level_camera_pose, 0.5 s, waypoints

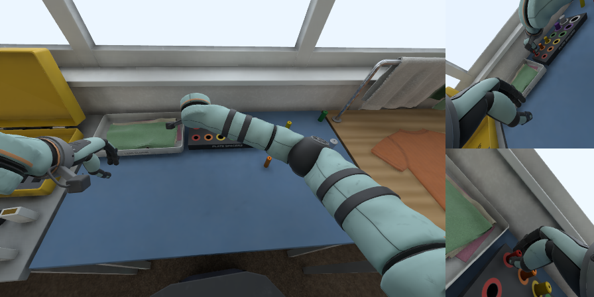R -85 438 453, -2 99 17, -13 -17 98, 8, tips 13 30 105, 18 51 105, 3 48 105. L -247 343 199, 0 100 0, -4 0 -100, 20, tips 13 -23 105, 18 -55 105, 3 -56 105. Base. Head -8 38. Camera 490, 3 79 61, 100 -4 0
R479609363498599517487483598008t500500500i500500500m500500500 L438586300500600500496500400020t500500500i500500500m500500500 B500500500 E500500

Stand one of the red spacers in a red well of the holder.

R479610363498599517487483598011t500499500i500502500m500503500 L438586300501600500498500400020 E499500
